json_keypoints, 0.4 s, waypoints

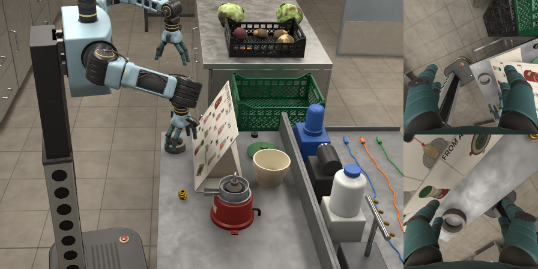R 385 -41 113, -1 -1 -100, -83 -56 1, 108, tips 18 -62 131, 19 62 131, -19 62 131, -19 -62 131. L 420 294 320, 0 0 -100, 81 -58 0, 112, tips 19 66 131, 19 -66 131, -19 -66 131, -19 66 131. Base. Camera -1 -1744 1292, 22 81 -55, 97 -25 2
{"right": {"points": [386.4, -39.5, 233.4, 438.7, -5.6, 112.5, 332.2, -76.7, 114.3], "thumb": [18.3, -62.2, 130.9], "index": [18.6, 62.0, 131.1], "middle": [-18.6, 62.1, 131.0], "ring": [-18.6, -62.2, 131.2]}, "left": {"points": [419.9, 293.8, 439.9, 473.7, 255.8, 319.9, 366.6, 332.5, 319.9], "thumb": [18.6, 66.1, 131.0], "index": [18.6, -66.1, 131.1], "middle": [-18.6, -66.1, 131.1], "ring": [-18.6, 66.1, 131.0]}, "base": [0.0, 0.0, 0.000]}

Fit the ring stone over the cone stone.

{"right": {"points": [381.9, 74.5, 191.2, 428.4, 117.9, 70.9, 335.0, 30.0, 71.5], "index": [18.6, 62.1, 131.0], "middle": [-18.6, 61.9, 131.1], "ring": [-18.6, -61.9, 131.3]}, "left": {"points": [419.5, 294.0, 439.8, 473.2, 255.9, 319.9, 366.3, 332.9, 319.8]}, "base": [0.1, -0.1, 0.000]}
